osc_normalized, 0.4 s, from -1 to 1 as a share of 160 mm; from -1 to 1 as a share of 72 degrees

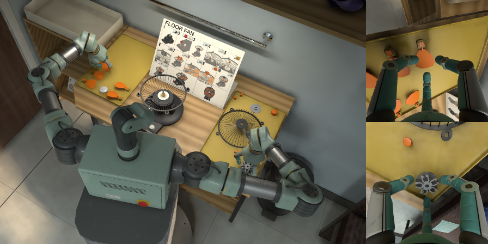R 253 -438 813, 0 0 -100, -21 -98 0, 61, tips 0 -39 146, 33 20 146, -33 19 146. L 672 329 830, 35 -11 -93, 94 6 35, 41, tips 0 28 147, 25 -14 146, -24 -14 146. Base. Camera -461 -213 2167, 54 6 -84, 18 -98 5

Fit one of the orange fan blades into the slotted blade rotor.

[0.003, 0.000, -0.042, 0.000, 0.002, 0.006, 0.16, 0.000, 0.013, 0.000, -0.010, -0.007, 0.000, 0.009, -0.003, 0.000, 0.000, 0.000, 0.000, 0.000, 0.000, 0.000, 0.43, 0.000, 0.000, 0.000, 0.000, 0.000, 0.000, 0.000, 0.000, 0.000, 0.000, 0.000, 0.000]
